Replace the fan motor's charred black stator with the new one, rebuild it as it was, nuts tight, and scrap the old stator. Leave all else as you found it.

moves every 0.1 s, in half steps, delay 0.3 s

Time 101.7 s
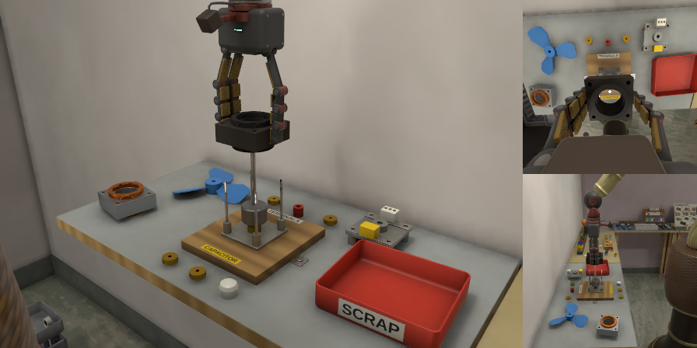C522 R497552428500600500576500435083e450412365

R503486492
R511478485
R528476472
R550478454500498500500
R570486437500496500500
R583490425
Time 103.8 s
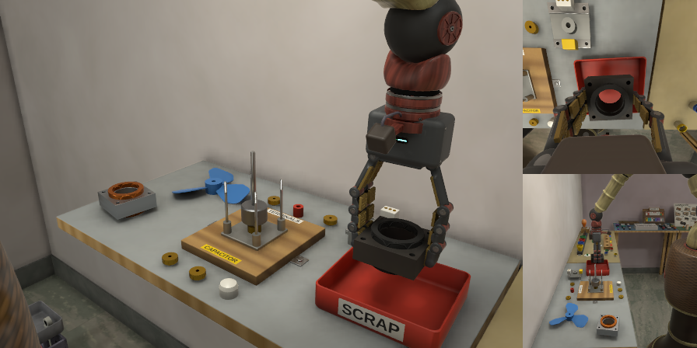C522 R546583386499600500580500440083e485434353

R499506501
R497502500
hold
hold
R499490499500500500500
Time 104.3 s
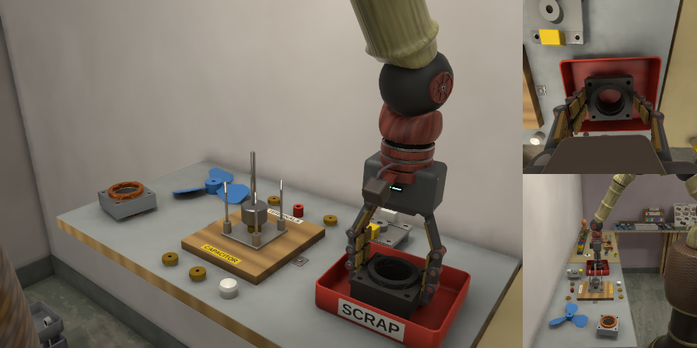C522 R546596387500600500580500440083e490443356

hold
hold
hold
R499488499
hold
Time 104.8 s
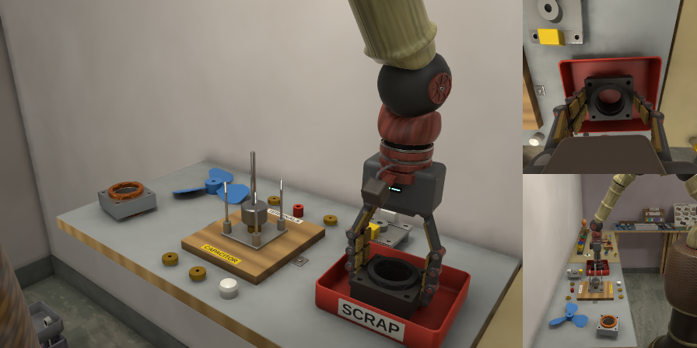C522 R546596387500600500580500440083e490443356

hold
hold
R499496499500500500512
hold
hold
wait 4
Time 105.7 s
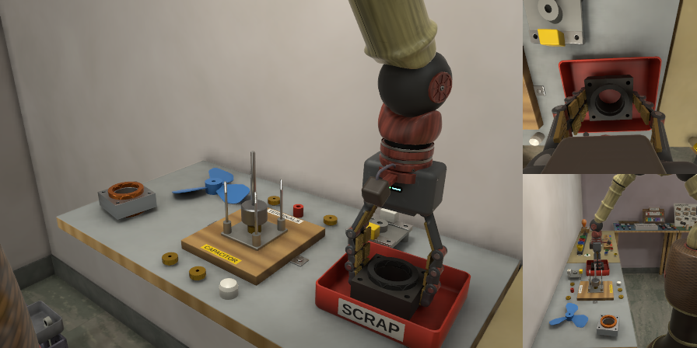C522 R546595387500600500580500440088e490443356

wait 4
R496496498
hold
hold
hold
R499488499
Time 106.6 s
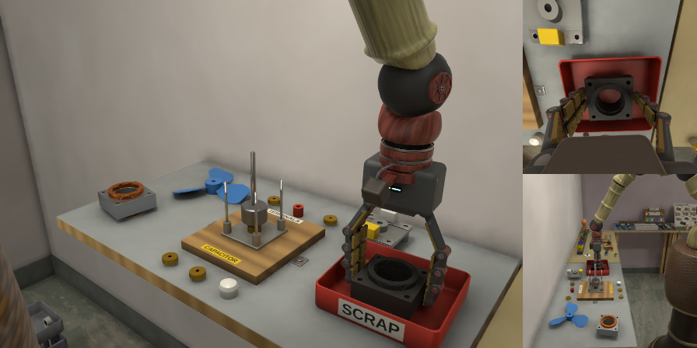C522 R546596387500600500580500440096e490443356

R499472499
R499440499
R497414500
R499390501
R494382503
R485380508501502501500
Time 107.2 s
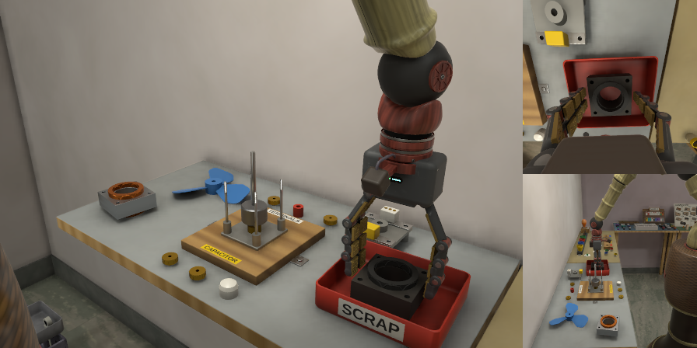C522 R546591387500600500580500440096e488439355

R471386518501502501503
R450400532499502501500
R430420545499504501500
R412448555499506501500
R403472563500506500500
